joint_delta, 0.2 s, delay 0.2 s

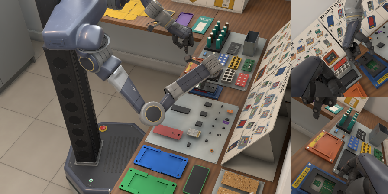R joints 25 55 -61 77 77 -78 -30, 495 -12 807, -19 8 -98, 32 95 2, 31, tips 15 15 124, 15 78 125, 6 44 74, -10 40 66, -22 39 59. L joints 69 75 -104 136 26 -53 57, 411 115 879, 28 -14 -95, -85 42 -31, 0, tips 21 -44 81, 17 -47 124, 6 -44 74, -10 -40 66, -22 -38 59. Torso joints 480. Base. Camera 439 -1351 1992, -11 72 -69, 99 10 -6

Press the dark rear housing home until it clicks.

R496515514460515492467500t500500500i500501500m500501499r500500500l500500500 Lt500500500i499499501m500500500r500500501l500500500
